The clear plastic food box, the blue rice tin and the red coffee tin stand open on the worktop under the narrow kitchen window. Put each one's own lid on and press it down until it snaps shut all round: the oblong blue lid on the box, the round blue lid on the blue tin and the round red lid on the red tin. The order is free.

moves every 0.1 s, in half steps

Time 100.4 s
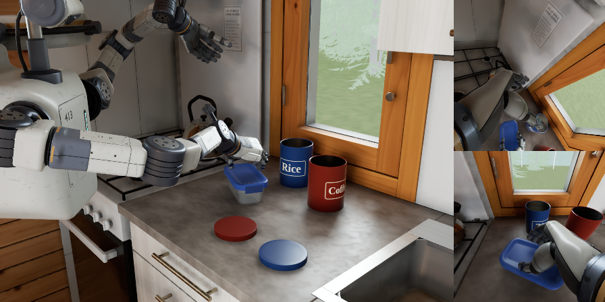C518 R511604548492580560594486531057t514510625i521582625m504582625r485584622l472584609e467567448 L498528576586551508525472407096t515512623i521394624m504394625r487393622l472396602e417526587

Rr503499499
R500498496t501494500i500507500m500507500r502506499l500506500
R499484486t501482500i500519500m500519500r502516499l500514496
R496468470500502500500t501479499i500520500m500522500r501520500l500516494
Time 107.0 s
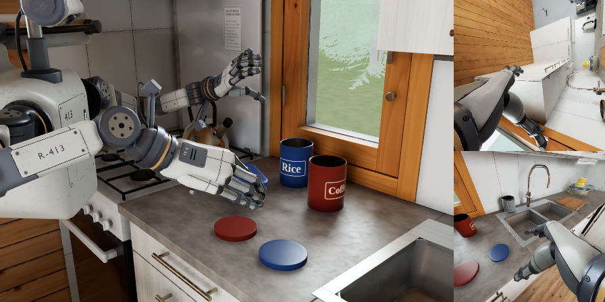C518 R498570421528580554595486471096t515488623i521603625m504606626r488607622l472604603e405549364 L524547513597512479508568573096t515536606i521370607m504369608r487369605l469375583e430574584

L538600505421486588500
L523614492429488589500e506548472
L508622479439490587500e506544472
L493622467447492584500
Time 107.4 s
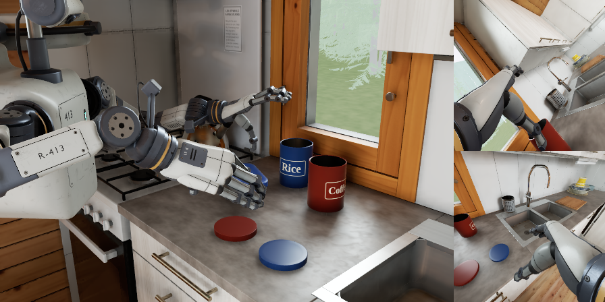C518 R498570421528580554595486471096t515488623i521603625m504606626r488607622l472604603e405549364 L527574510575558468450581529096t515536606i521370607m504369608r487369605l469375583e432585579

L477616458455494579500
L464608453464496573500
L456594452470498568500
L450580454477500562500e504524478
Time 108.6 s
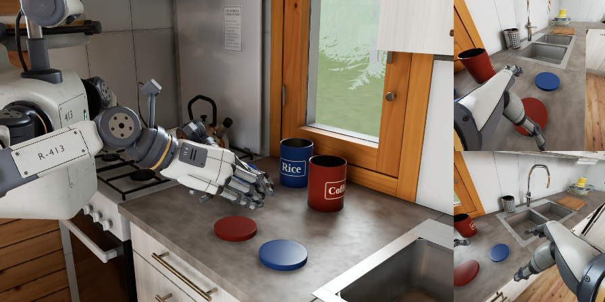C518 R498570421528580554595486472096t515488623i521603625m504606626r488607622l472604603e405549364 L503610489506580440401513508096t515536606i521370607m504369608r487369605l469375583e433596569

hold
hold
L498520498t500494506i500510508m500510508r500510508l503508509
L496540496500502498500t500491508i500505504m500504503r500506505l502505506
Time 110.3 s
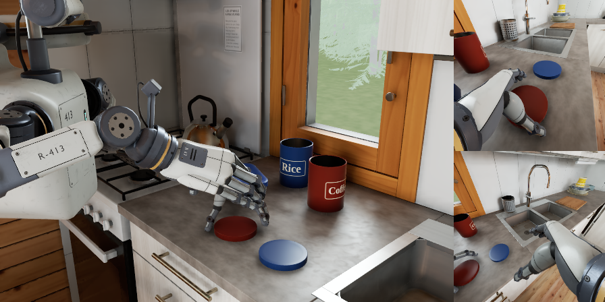C518 R498570421528580554595486471096t515488623i521603625m504606626r488607622l472604603e405549364 L502626487505580440401513509096t515523617i521382617m504381618r487380614l472384593e428600566

L500510500
L500510500
L500500500
L498498500
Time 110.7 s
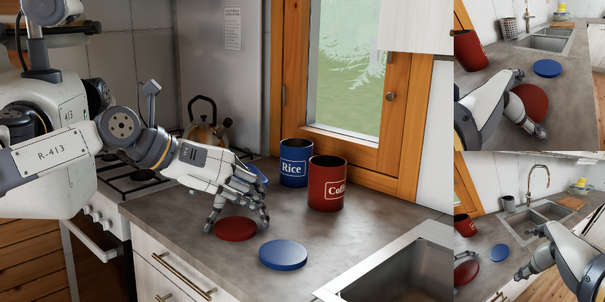C518 R498570421528580554595486472096t515488623i521603625m504606626r488607622l472604603e405549364 L502627487505580440401512509096t517526615i521381616m504381618r487380614l472384593e428601566

Lt498500500
hold
hold
hold
L500494500
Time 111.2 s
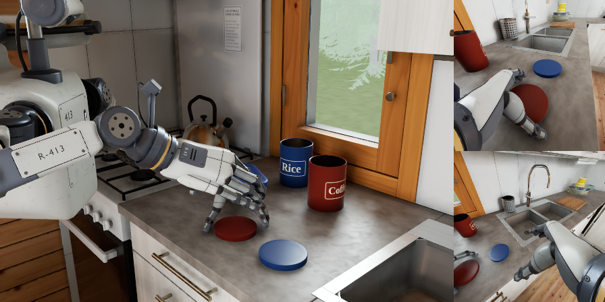C518 R498570421528580554595486472096t515488623i521603625m504606626r488607622l472604603e405549364 L502627487505580440401513509096t515526615i521381616m504381618r487380614l472384593e427601566

L500490500
hold
hold
hold
Lt504500502r500509505
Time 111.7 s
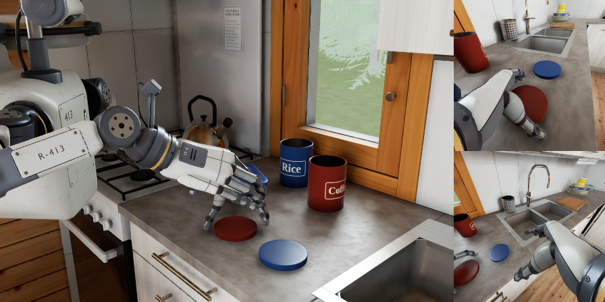C518 R498570421528580554595486472096t515488623i521603625m504606626r488607622l472604603e405549364 L502626487505580440401513509096t515526615i521381616m504381618r487381614l472384593e428600566

L500500500t505490507r499514505
Lt502486508r499514505
Lt496483506r500514504
Lt495484504r501513503
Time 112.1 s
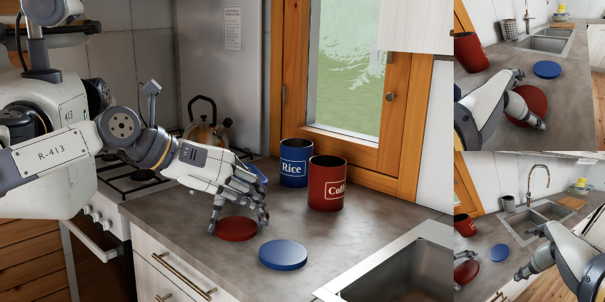C518 R498570421528580554595486472096t515488623i521603625m504606626r488607622l472604603e405549364 L502625487505580440401513509096t517513623i521381616m504381618r487396620l472384593e428600566

Lt495492501r501511502
Lt494496500r501514502
Lt496498500
Lt498496501
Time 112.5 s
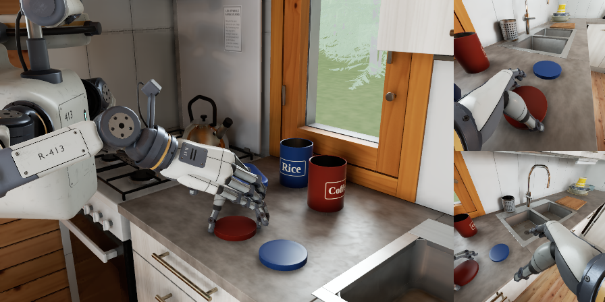C518 R498570421528580554595486472096t515488623i521603625m504606626r488607622l472604603e405549364 L502625487505580440401513509096t513515621i521381616m504381618r487401621l472384593e428600566

Lt500492502r501509501
Lt501490503
Lt499490503
L500496500
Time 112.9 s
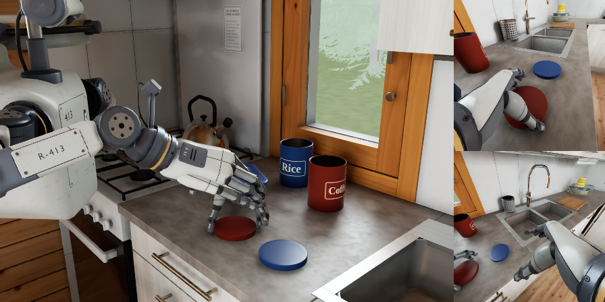C518 R498570421528580554595486472096t515488623i521603625m504606626r488607622l472604603e405549364 L502625487505580440401513509096t515514621i521381616m504381618r487401621l472384593e428600566

L502476502500498500500
L504452504500494500500
L507432507500490500500
L511420511500486500500
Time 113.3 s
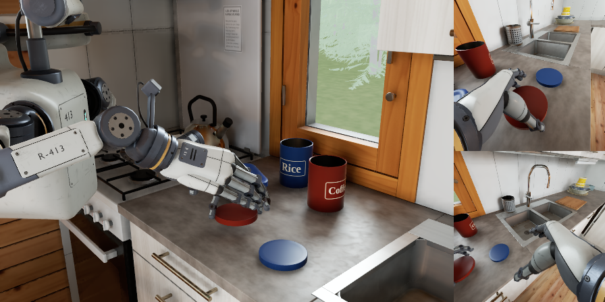C518 R498570421528580554595486472096t515488623i521603625m504606626r488607622l472604603e405549364 L503614489509580441401513503096t515514622i521381616m504381618r487401621l472384593e430599566

L515414513500478500500
L517414515500468500500
L519406518500464500500
L524402520500464500500
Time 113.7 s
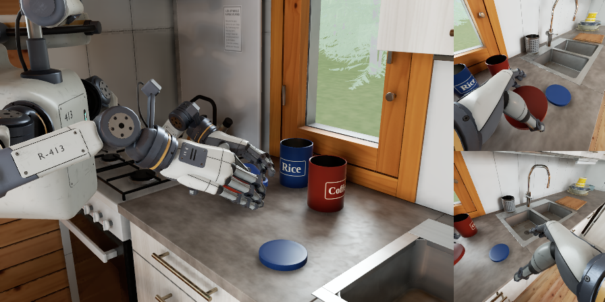C518 R498570421528580554595486471096t515488623i521603625m504606626r488607622l472604603e405549364 L508594493522580445403513480096t515514622i521381616m504381618r487401621l472384593e439599562

L533408517500464500500
L541420513500464500500
L562442507500466500500
L580460506500468500500e564462457
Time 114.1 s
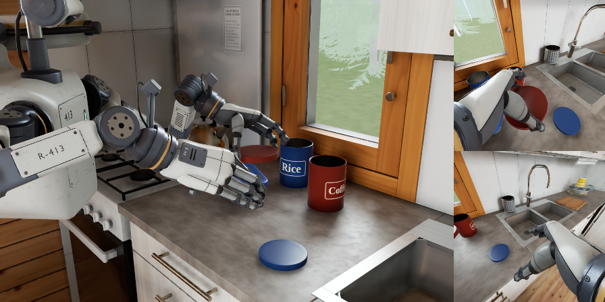C518 R497570421528580554595486471096t515488623i521603625m504606626r488607622l472604603e405549364 L520579495536580452412513455096t515514622i521381616m504381618r487401621l472384593e457593551

L576480526500466500500
L562494551500464500500
L540506573500464500500
L525512590500464498500
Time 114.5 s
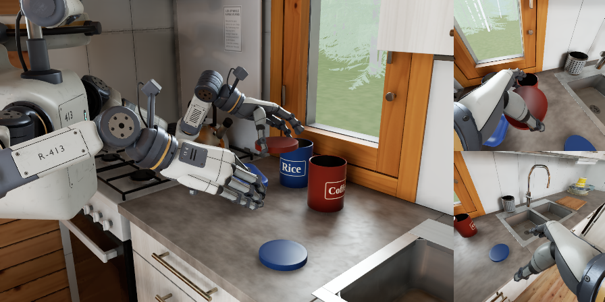C518 R498570421528580554595486472096t515488623i521603625m504606626r488607622l472604603e405550364 L532578508547580463427512433096t515514622i521381616m504381618r487401621l472384593e462589549

L525520584500468498500
L533526567500474500500
L534528549502480500500
L527522532502486500500e498498506
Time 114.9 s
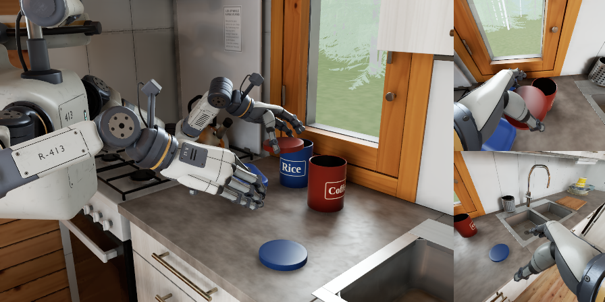C518 R498570421528580554595486471096t515488623i521603625m504606626r488607622l472604603e405550364 L539583522553581473440513421096t515514622i521381616m504381618r487401621l472384593e459590552

L515512517500492500500e500496504
hold
hold
hold
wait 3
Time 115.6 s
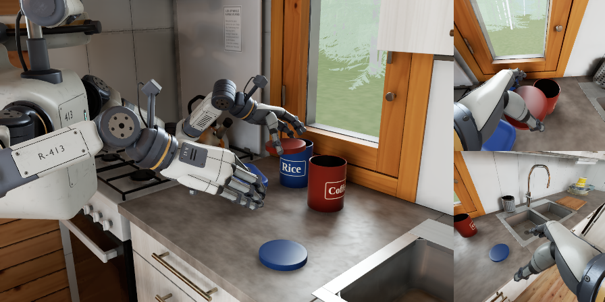C518 R498570421528580554595486472096t515488623i521603625m504606626r488607622l472604603e405549364 L540584524553580474442512420096t515514622i521381616m504381618r487401621l472384593e459589553

L526502498502500502500
L554504496504500506500
L577506494505500510500
L589508493507500511500
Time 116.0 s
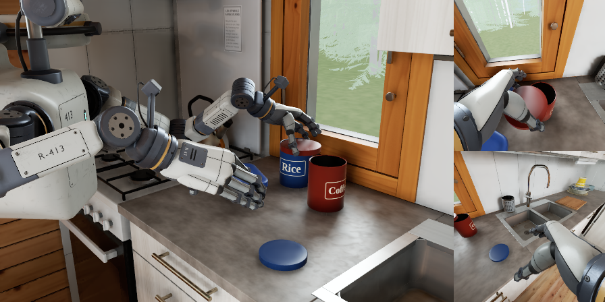C518 R498570421528580554595486471096t515488623i521603625m504606626r488607622l472604603e405549364 L553586523548584476441511420096t515514622i521381616m504381618r487401621l472384593e465585548

L589508493509500511500
L583510495507500511500
L565518495
L544524498502498500500
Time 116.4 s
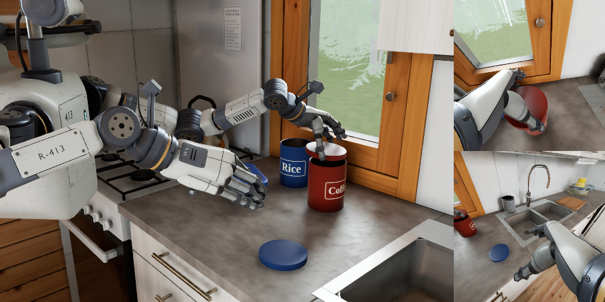C518 R498570420528580554595486471096t515488623i521603625m504606626r488607622l472604603e405549364 L569590522543588480440511421096t515514622i521381616m504381618r487401621l472384593e474576537

L524522498502498500500
L508516499502500502500
L500512500
L498510500
